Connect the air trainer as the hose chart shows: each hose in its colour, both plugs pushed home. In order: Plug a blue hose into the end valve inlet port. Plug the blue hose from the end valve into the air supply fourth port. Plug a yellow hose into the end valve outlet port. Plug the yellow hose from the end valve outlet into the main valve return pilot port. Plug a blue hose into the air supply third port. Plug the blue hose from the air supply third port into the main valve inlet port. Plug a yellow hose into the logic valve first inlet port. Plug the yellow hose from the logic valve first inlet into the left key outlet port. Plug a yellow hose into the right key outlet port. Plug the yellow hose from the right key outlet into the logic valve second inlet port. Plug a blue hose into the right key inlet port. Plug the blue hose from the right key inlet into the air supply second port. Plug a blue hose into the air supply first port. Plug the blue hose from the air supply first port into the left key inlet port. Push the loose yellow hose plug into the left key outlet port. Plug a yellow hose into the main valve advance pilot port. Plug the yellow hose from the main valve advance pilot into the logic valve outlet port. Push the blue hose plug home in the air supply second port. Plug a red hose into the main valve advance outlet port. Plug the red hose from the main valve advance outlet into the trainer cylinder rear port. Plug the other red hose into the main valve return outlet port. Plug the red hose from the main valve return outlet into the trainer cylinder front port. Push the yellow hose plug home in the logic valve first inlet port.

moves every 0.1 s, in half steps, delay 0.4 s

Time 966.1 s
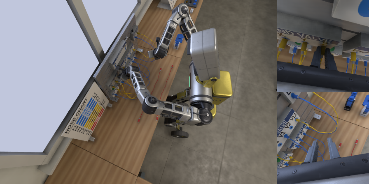C566 R514718424484577562597500525026e557656450 L446741389441577526541500591011e504686308

hold
L500500500
R498504501 L508490497
R494508502500498503500 L517478492500498500500
R488516504498494504500 L528464483500490500500
R483524508498490504500 L539458475500480500500
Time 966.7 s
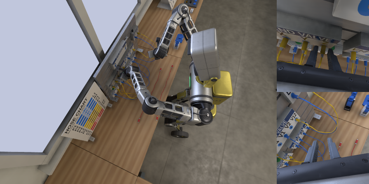C566 R514718423484577562597500525026e557656450 L446741388441577526541500591026e504685308

R477532510497486505500 L549470459500470500500
R472536509495482507500 L554488445499464498500
R470540511495480509500 L556502438499462498500
R470542511495480509500 L556508435499460498495
R472544509493482508500 L555512434500460500500
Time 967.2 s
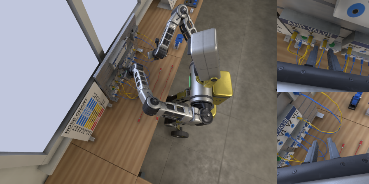C566 R511722425478577560595503530026e556658452 L454733384439576520531500595026e505679304

R472544509495482507500 L555514434500462500500
R472542509496480508500e506548531 L555518434499462498500
R472542509495480509500e510560535 L556520435499460498500
R475544510495482509500e513558533 L555524437497460500500
R475544507495482509500e515546526 L555530437499460498500
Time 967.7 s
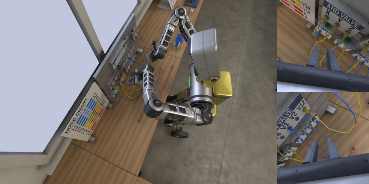C566 R503733428463578551588512546026e557666458 L469734367436576497495499600021e507672299

R474544505495480509500e516546523 L553534438499460498500e498502501
R477544506495480507500e519550524 L553536441499460498500
R479546506495482507500 L554538442499462498500
R484548502495482509500 L554540442499462498500
R492548496495480509500e524542517 L551542442500462500500
